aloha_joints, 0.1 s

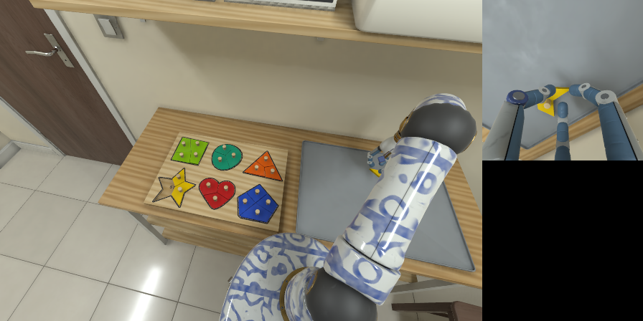R joints 22 53 -9 74 9 54 -51, 564 -261 832, -1 1 -100, 95 31 -1, 26, tips 0 -21 147, 18 10 146, -18 11 146. Torso joints 513. Base. Camera 11 165 1527, 56 11 -82, 20 -98 0
[0.382, 0.927, -0.163, 1.295, 0.163, 0.944, -0.891, 0.18, 0.000, -0.021, 0.147, 0.018, 0.010, 0.146, -0.018, 0.011, 0.146, 0.513, 0.000, 0.000, 0.000]

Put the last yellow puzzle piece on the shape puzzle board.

[0.451, 1.032, -0.175, 1.088, 0.179, 1.044, -0.868, 0.18, 0.000, -0.021, 0.147, 0.018, 0.010, 0.146, -0.018, 0.011, 0.146, 0.513, 0.000, 0.000, 0.000]
